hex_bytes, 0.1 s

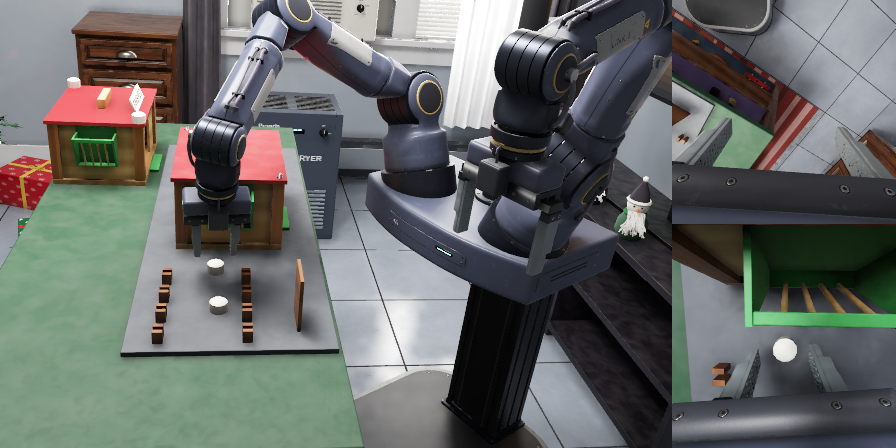R -164 601 1047, -5 98 21, 97 0 24, 52. L 234 387 740, 0 100 0, 60 0 -80, 110. Base. Camera 660, 4 45 89, 100 -8 0

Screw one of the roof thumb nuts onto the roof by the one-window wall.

7F1802838800800800878800800800800800800000800800800
